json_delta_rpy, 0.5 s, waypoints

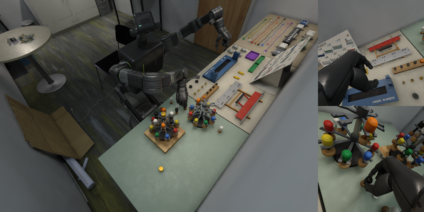R 427 7 58, 12 9 -99, 61 -79 0, 10, tips 15 28 125, 15 64 126, 7 43 74, -10 40 66, -21 39 59. L 399 403 279, 3 -20 -98, -99 -15 0, 19, tips 15 -23 125, 15 -71 126, 6 -43 74, -10 -41 66, -21 -39 60. Base. Camera 788 -553 913, -46 40 -80, 71 70 -6

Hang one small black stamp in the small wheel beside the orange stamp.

{"right": {"position": {"x": 5.1, "y": -9.2, "z": 37.7}, "rotation": {"roll": -0.1, "pitch": 0.1, "yaw": 4.7}, "grip": 0.00, "thumb": {"thumb_x": 0.8, "thumb_y": 10.9, "thumb_z": -3.4}, "index": {"index_x": 1.4, "index_y": -12.0, "index_z": -4.0}, "middle": {"middle_x": 0.0, "middle_y": 0.1, "middle_z": -4.6}, "ring": {"ring_x": 0.0, "ring_y": 0.0, "ring_z": -4.7}, "little": {"little_x": 1.2, "little_y": 0.5, "little_z": -4.1}}, "left": {"position": {"x": 0.3, "y": 0.1, "z": -0.2}, "rotation": {"roll": 0.1, "pitch": 0.0, "yaw": 0.0}, "thumb": {"thumb_x": 0.2, "thumb_y": 0.2, "thumb_z": 0.0}, "index": {"index_x": -0.1, "index_y": 0.4, "index_z": -0.1}, "middle": {"middle_x": -0.2, "middle_y": -0.4, "middle_z": -0.3}, "ring": {"ring_x": 0.0, "ring_y": -0.1, "ring_z": -0.5}, "little": {"little_x": 0.3, "little_y": 0.1, "little_z": 0.0}}, "base": {"forward": -0.1, "left": -0.1, "turn_left": 0.0}}
